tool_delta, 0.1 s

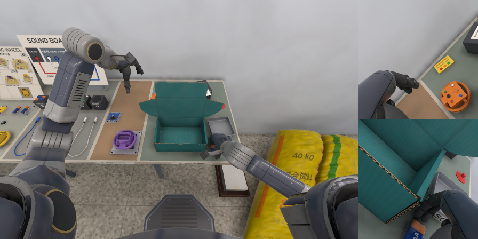R 171 613 266, 3 100 0, -8 0 100, 63, tips 15 8 124, 24 86 125, 6 85 125, -10 40 66, -21 39 60. L -190 365 466, 2 100 7, -25 7 -96, 96, tips 15 12 123, 24 -105 124, 6 -106 125, -10 -40 66, -21 -39 60. Base. Head 0 54. Camera 632, 0 81 59, 100 0 0

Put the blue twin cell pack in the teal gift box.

R500500505500500500501t500500500i500500500m501500500r500501499l500501500 Lt500500500i500500500m500500500r500500500l500500500 B500500500 E500500
